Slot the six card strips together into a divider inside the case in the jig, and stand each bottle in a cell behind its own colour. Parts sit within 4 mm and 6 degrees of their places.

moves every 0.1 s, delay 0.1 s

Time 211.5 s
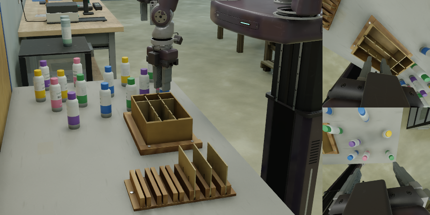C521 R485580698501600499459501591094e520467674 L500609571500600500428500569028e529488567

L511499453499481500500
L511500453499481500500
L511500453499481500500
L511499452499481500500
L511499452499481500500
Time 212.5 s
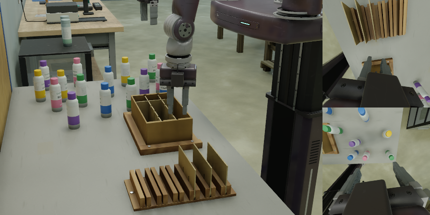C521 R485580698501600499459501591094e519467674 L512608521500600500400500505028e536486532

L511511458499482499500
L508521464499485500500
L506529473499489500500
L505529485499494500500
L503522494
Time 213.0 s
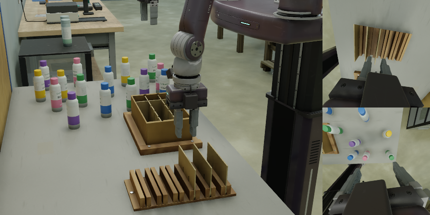C521 R485579698501600499459501591094e519467674 L516617501501600500403501476028e539496518

L502511498
hold
hold
hold
L501499500500499500500
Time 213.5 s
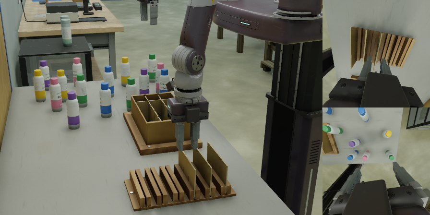C521 R485579698501600499459501591094e520467674 L517623499501600499403500474028e538501516

hold
hold
L501509497
L501518495501500501500
L501522496
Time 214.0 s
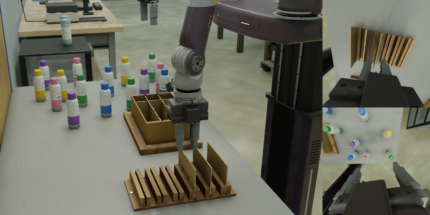C521 R485579698501600499459501591094e519467674 L517625499501600499404501473028e538503516

L501521497
L501516499
L501510500
L501505500
L501501500
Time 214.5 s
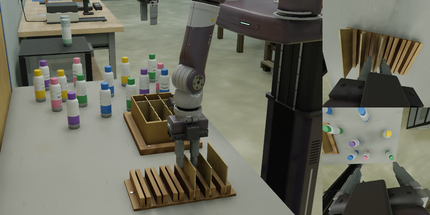C521 R485579698501600499459501591094e519467674 L517635498500600500404500473028e537512514

hold
L501499500500500500472
hold
hold
hold
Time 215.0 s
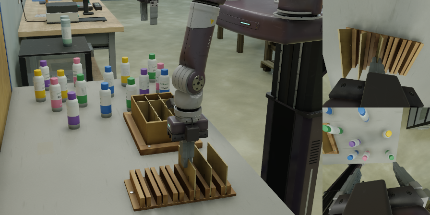C521 R485579698501600499459501591094e519467674 L517635498500600500404500473002e537513514

L501498500
L501488499
L501475500
L501461501500502500500
L500452503500505500500
L500450509500510500500
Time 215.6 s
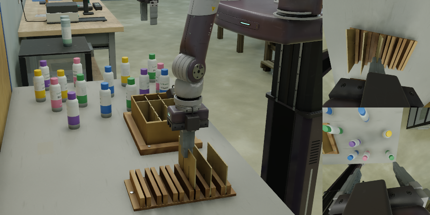C521 R485579698501600499459501591094e519467674 L516625498500600500403500474002e538503515

L499453514501515500500
L497458521501518499500
L495464527500519499500
L494471533500519500500
L494478538501519500500
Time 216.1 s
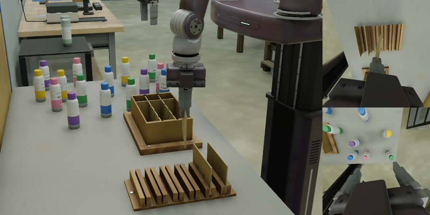C521 R485579698501600499459501591094e519467674 L515601507500600499400500502002e542482525

L494484541501519499500
L493489542501519500500
L492494543501519500500
L492497544501519500500
L493498545501519500500
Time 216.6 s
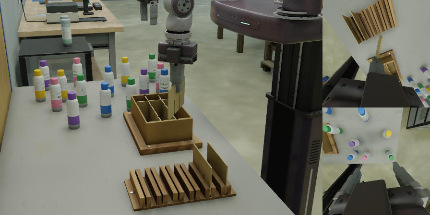C521 R485580698501600499459501591094e519467674 L510593529500600499407500536002e541474540

L493499545501519500500
L493499544501519500500
L493499544501519501500
L492499544501520501500
L492500544501519500500
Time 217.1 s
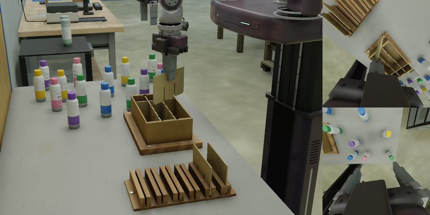C521 R485580698501600499459501591094e519467674 L505593553500600500425500567002e538474556

L493502544500519500500
L493504544500519500500
L493507543501519500500
L493511542501519500500
L493519539501518501500
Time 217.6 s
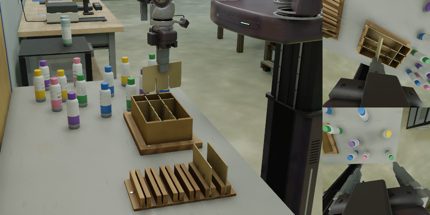C521 R485580698501600499459501591094e519467674 L500595574500600499450501587002e535478571

L494527535501515501500
L497528523501509500500
L500524510501504500500
L501514503
hold
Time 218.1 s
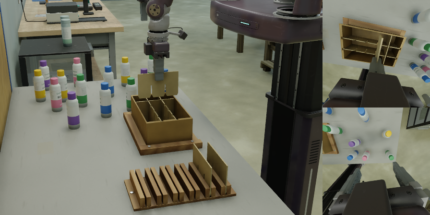C521 R485580698501600499459501591094e520467673 L497608591501600500474500597002e530490581

hold
hold
hold
hold
L501508499
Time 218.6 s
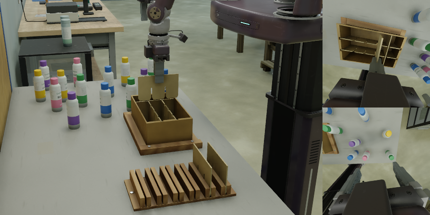C521 R485580698501600499459501591094e520467674 L497609591500600500474500597002e530491581

L501515498
L500517498
L501517499
L501522500
L501529500
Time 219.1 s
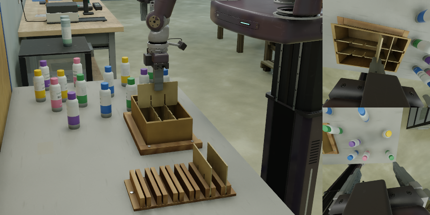C521 R485580698501600499459501591094e520467674 L497617591501600500474500597002e528497581

L502532499
L502532499
L502526499
L502518499
L502511499
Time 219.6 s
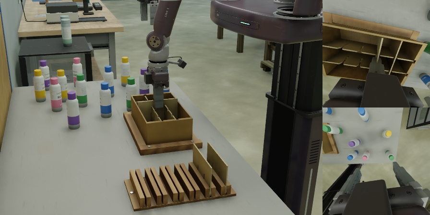C521 R485580698501600499459501591094e520467674 L497632591500600500474500597002e525511582

L501506500
L501503500
hold
hold
L501499500
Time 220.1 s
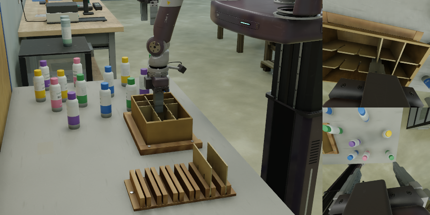C521 R485579698501600499459501591094e520467674 L496636591500600500474500597002e524515582

hold
hold
hold
L501499499500500500519
hold
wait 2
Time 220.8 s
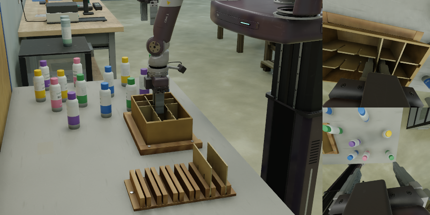C521 R485580698501600499459501591094e520467674 L496636591501600500474500597021e524515582

L501495500
L502485500
L503473498500499501500
L503460496500496501500
L504455491500492500500
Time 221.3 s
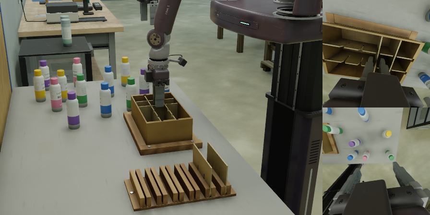C521 R485580698501600499459501591094e520467674 L497627591499600500473500596021e525509582

L506460484500487499500
L509469477500483499507
L510478470500482500500
L512486465500482500500
L513493462500482499500
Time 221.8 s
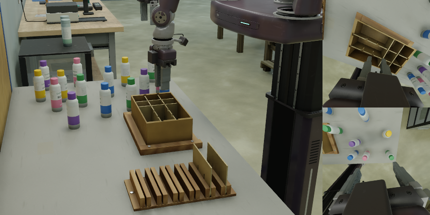C521 R485580698501600499459501591094e519467674 L500611581499600500451499587028e530490575

L513498461499481499500
L514500461499481500500
L513500461500482500500
L514500460500482500500
L514500460499482500500
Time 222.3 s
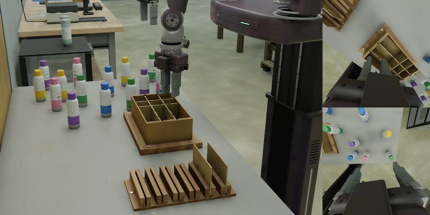C521 R485580698501600499459501591094e519467674 L507609559499600501422499562028e531486560

L514499460499481500500
L513499460500481500500
L514500460500482500500
L514500461499482500500
L513500460499481500500
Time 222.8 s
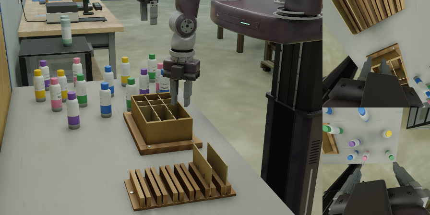C521 R485580698501600499459501591094e519467674 L514609538499600501405499532028e534485545

L513501460500481500500
L514503460500482500500
L514505460499482500500
L514507461499481500500
L513512462499482500500
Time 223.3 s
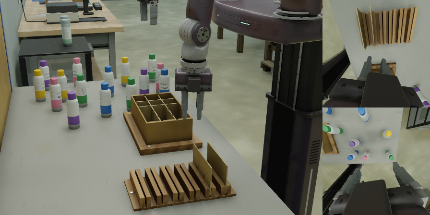C521 R485579698501600499459501591094e519467674 L521611517499600500400499497028e540486529

L512520464500484499500
L510525470500487500500
L507525481499492500500
L504520491
L502510498499499500500
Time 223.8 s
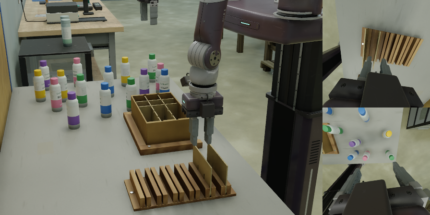C521 R485579698501600499459501591094e519467674 L526621503500600501403500475028e542497516

L501502500
hold
hold
hold
hold
L502508497
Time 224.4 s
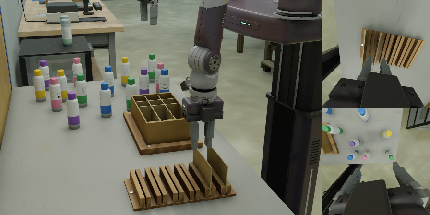C521 R485579698501600499459501591094e519467674 L526624502500600500404500474028e542499515

L504517495
L503520495
L502520498
L501516499
L501510500
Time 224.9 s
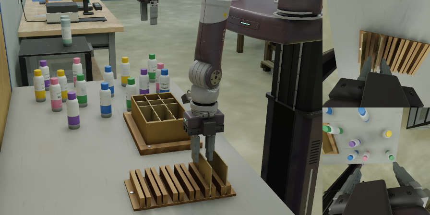C521 R485579698501600499459501591094e519467674 L527633500500600500404500474028e541507513

hold
hold
hold
L501500500501500500472
hold
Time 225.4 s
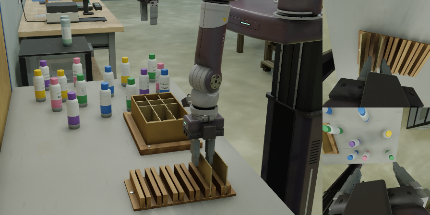C521 R485579698501600499459501591094e519467674 L527635501500600500403500474028e541510513

hold
hold
L501498500
L501488500
L501476500500501500500
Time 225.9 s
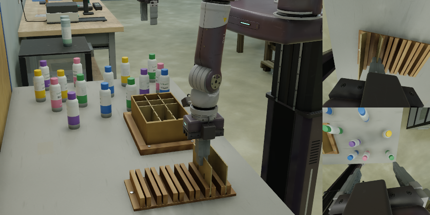C521 R485579698501600499459501591094e519467674 L527634501500600501404500474002e541510513

L501462501500502500500
L500453503500505500500
L499453507500511500500
L498457511500516500500
L496461516500518500500
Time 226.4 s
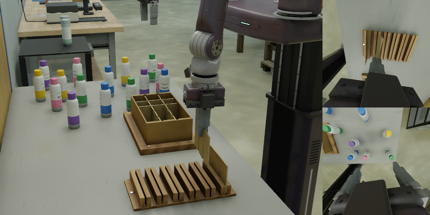C521 R485579698501600499459501591094e519467674 L526612503499600500401499486002e544491517

L494466521500518499500
L492472526501518499500
L492477530501519500500
L491482533501519500500
L490487536501519500500
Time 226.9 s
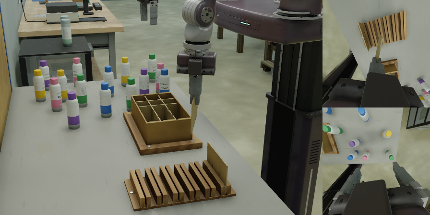C521 R485580698501600499459501591094e519467674 L521596516499600499402499520002e546476529

L489491537500519500500
L489495538500518500500
L488497538501519500500
L489499538501519500500
L489500538501519500500
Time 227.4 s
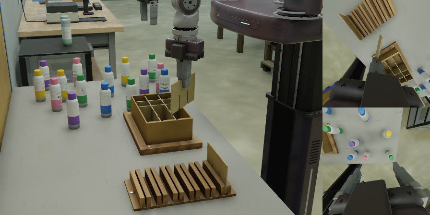C521 R485580698501600499459501591094e519467674 L515593536500600499415500553002e543472543

L489500538501519500500
L489500538501518500500
L489501538501518500500
L489502538501519501500
L489504538501519501500
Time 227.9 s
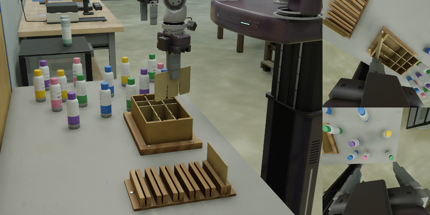C521 R485580698501600499459501591094e519467674 L508594557500600500438500578002e539473557

L489508537500519500500
L489513536500519500500
L490520533501517501500
L492526529501515501500
L495527519501510500500
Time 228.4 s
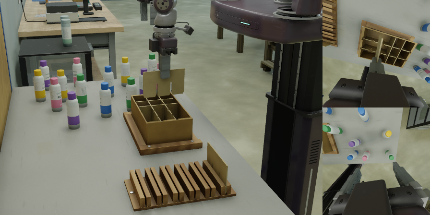C521 R485580698501600499459501591094e519467674 L501601576500600499467501594002e534480570

L498523509501505500500
L500514503
hold
L501499500500500501500
hold
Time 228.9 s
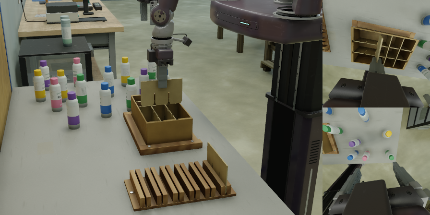C521 R485579698501600499459501591094e520467674 L500609580500600500474500597002e530489573

hold
hold
L501507499
L501515499
L501517499500500500500
L501517499
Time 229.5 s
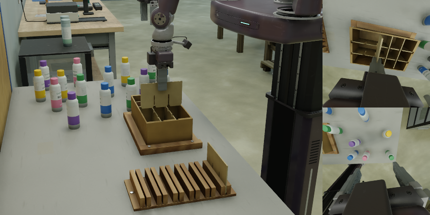C521 R485580698501600499459501591094e520467674 L500613580500600500474500597002e529492574

L501523499500500500500
L502529499
L502532499
L502532499
L502526499
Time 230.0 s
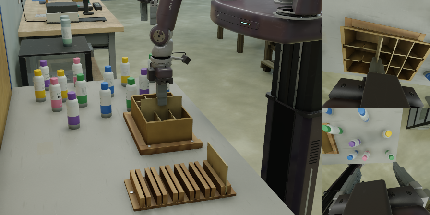C521 R485579698501600499459501591094e520467674 L500624580501600500474500597002e525504574

L502518500
L501511499
L501506499
hold
hold
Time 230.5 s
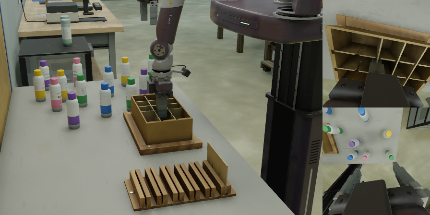C521 R485580698501600499459501591094e520467674 L500635579500600500474500597002e524513575

hold
L501500500500500500519
hold
hold
L501499499
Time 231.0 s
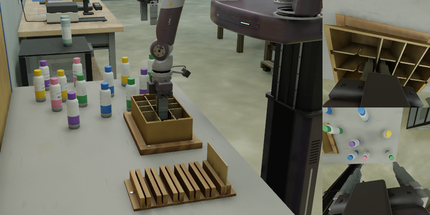C521 R485580698501600499459501591094e520467674 L500636580501600500474500597021e524513575

L501493499
L502482499
L502469498500498500500
L503458496500494500500
L506456491500490500500
